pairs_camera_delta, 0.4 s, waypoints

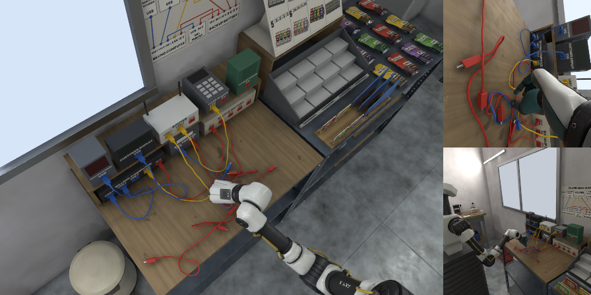R -7 164 1172, -5 0 100, -100 1 -5, 4, tips 15 33 124, 15 61 125, 6 44 74, -10 40 66, -22 39 59. Base. Camera 1967, 5 -50 -86

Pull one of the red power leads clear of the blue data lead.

position x=-2 y=+16 z=+18 rotation rx=-0.7 ry=-1.1 rz=-2.0 grip=-1 thumb thumb_x=+0 thumb_y=+0 thumb_z=+0 index index_x=+0 index_y=+0 index_z=+0 middle middle_x=+0 middle_y=+0 middle_z=+0 ring ring_x=+0 ring_y=+0 ring_z=+1 little little_x=+0 little_y=+0 little_z=+0 | base forward=+0 left=+0 turn_left=+0.0
